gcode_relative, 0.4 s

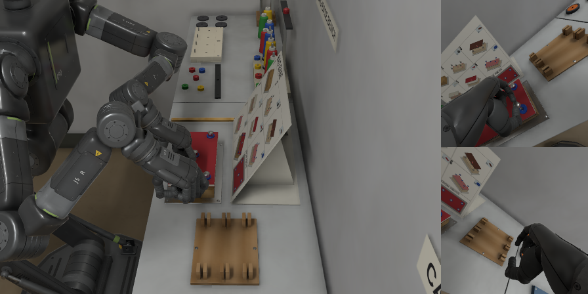R 407 -372 193, 0 0 -100, 100 0 0, 15, tips 18 26 107, 17 68 108, 6 43 74, -10 40 66, -21 39 60. L 367 -136 93, 0 0 -100, -100 0 0, 4, tips 18 -33 107, 19 -58 108, 6 -45 63, -10 -42 57, -22 -42 51. Base. Camera 525 -1117 862, -4 81 -58, 100 3 -2

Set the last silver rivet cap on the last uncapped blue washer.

T1 G91 G1 X0.0 Y0.0 Z0.0 A0.0 B0.0 C0.0 S14.8
T2 G91 G1 X-0.9 Y2.2 Z0.1 A0.0 B0.0 C0.0 S0.0
